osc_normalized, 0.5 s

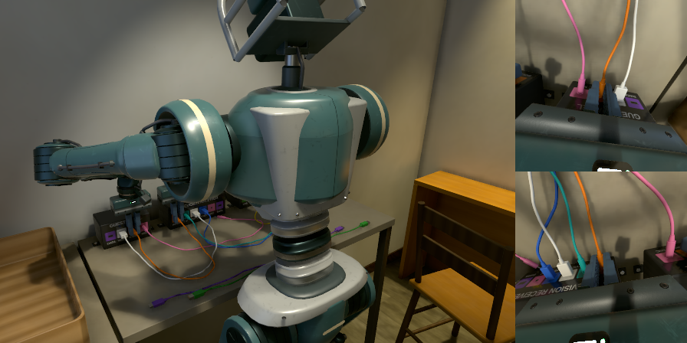R 507 59 48, 1 -1 -100, -1 100 -1, 10. L 508 205 48, 1 0 -100, 0 100 0, 10. Base. Camera -524 467 609, 77 -54 -34, -58 -82 1

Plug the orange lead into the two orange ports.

[-0.103, 0.004, 0.006, -0.004, 0.077, -0.001, 0.63, -0.110, 0.004, 0.007, -0.008, 0.071, 0.000, 0.63, 0.010, 0.001, -0.001]
